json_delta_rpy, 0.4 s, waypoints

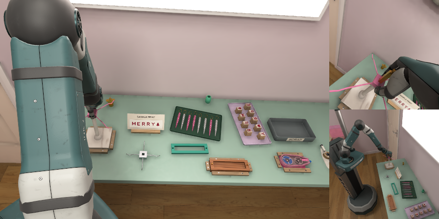R 364 433 188, -7 8 -99, 71 70 0, 17, tips 16 24 124, 15 68 126, 6 45 62. Base. Camera 69 -168 872, 53 44 -72, 68 -73 6

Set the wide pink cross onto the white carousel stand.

{"arm": {"position": {"x": 0.0, "y": -0.1, "z": -0.2}, "grip": 0.32, "thumb": {"thumb_x": 0.0, "thumb_y": -9.4, "thumb_z": 0.1}, "index": {"index_x": 0.0, "index_y": 10.4, "index_z": 0.0}, "middle": {"middle_x": 0.0, "middle_y": -1.1, "middle_z": 8.3}}}
